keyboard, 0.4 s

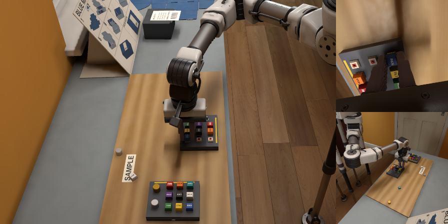R -21 832 809, 0 100 0, -100 0 6, 17. Base. Camera 885, -6 67 74, 100 9 0

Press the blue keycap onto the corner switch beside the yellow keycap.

> f8 s1 x17
